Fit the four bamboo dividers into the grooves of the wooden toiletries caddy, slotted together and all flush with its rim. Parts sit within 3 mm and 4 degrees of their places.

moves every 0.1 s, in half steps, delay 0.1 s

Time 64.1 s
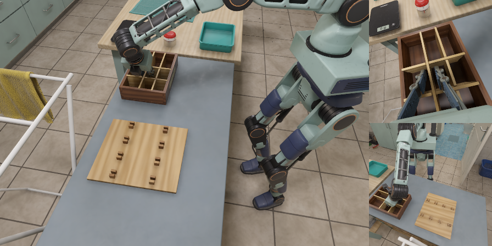C550 R464670462509584554598501483030e537576435

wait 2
R500494500
R500482500
R500458500
R500436500
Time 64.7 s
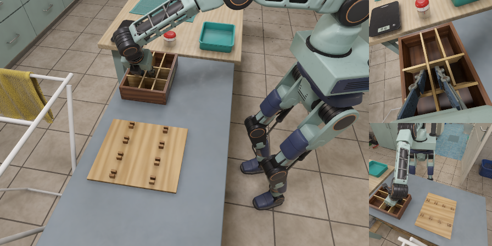C550 R464667462509584554598501483030e537573435

R507420499
R518416499
R543416496
R565420495
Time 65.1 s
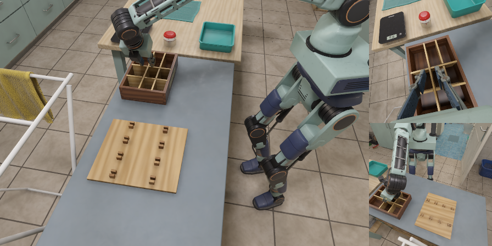C550 R467650462509584554598501483030e542555436

R569436492e544404508
R557456494e536432507
R536480498e519464506
R514494497e504490500
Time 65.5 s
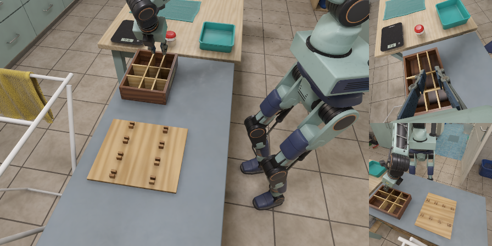C550 R480638460508584554599501483030e550538437

hold
hold
hold
hold
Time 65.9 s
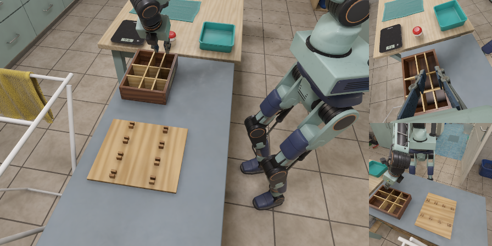C550 R481638460509584554598501483030e550538437

hold
hold
hold
hold
